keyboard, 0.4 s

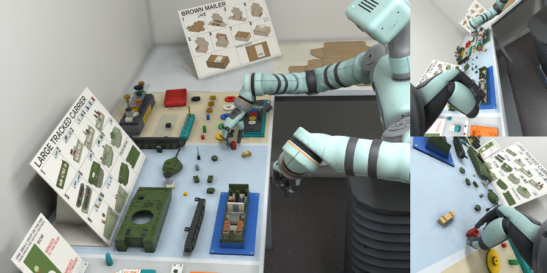R 17 892 1425, 0 100 0, -88 0 -48, 15, tips 12 20 105, 13 58 106, 5 37 62. L 120 716 912, 0 100 0, 39 0 -92, 0, tips 18 -37 67, 15 -41 104, 5 -37 62. Base. Camera 919, -4 52 85, 100 9 0

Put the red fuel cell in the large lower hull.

R> x13 thumb 0 6 0 index 0 -7 0
